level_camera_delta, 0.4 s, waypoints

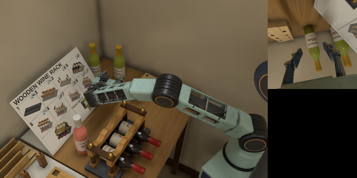R -98 944 1043, 23 38 90, -97 0 25, 80. Base. Camera 1070, 0 71 71, 100 0 0

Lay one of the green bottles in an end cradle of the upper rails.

R522531580500500500500 B500500500
